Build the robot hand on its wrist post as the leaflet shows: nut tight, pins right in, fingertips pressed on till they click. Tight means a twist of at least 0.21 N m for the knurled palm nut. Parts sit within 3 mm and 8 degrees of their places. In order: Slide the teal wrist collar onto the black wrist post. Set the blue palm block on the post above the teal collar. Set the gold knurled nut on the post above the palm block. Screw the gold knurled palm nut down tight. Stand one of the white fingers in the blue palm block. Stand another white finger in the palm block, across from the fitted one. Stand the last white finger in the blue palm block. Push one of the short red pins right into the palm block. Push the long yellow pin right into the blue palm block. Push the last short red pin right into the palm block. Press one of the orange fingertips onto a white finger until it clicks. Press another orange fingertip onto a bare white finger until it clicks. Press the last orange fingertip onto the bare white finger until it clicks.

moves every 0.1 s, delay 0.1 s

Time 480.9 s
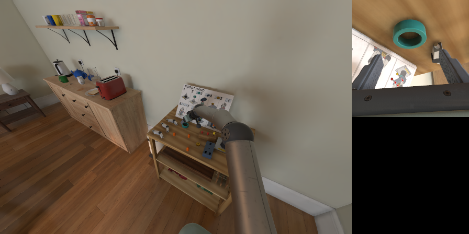C539 R522658432473583549413500451083e553578320

R497525506
R497522506
R497517504
R498509502
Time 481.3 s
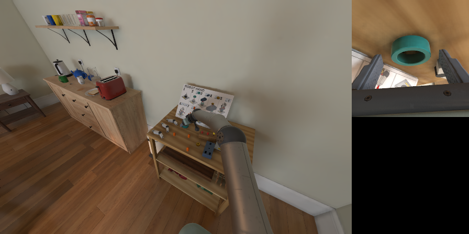C539 R521667434473583549413500451083e551584323

hold
hold
R500500500500500500460
R500500500500500500460
R500500500500500500460
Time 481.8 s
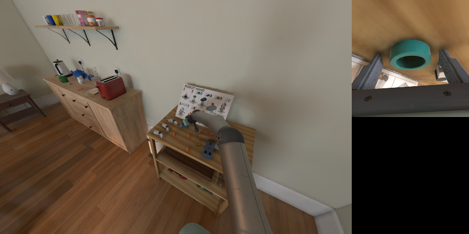C539 R520669435473583549413500451071e551586323

R500500500500500500490
R500499500500500500490
R500499500500500500490
hold
hold
